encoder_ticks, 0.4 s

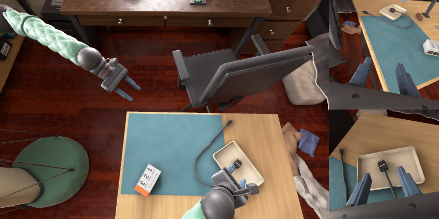R joints -37 77 43 85 -107 48 8, 653 -990 873, 68 -25 -69, -34 -94 0, 52. L joints 79 0 -86 88 -107 36 6, 683 -478 906, 9 -84 -53, -99 -10 0, 48. Torso joints 547. Camera 494 -778 1536, 30 22 -93, 58 -81 0
1623,2920,2538,3014,830,2588,2139,52,2944,2043,1074,3050,830,2453,2120,48,547

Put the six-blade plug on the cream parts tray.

1622,2908,2555,3028,823,2607,2137,52,2944,2043,1074,3050,830,2453,2119,48,547
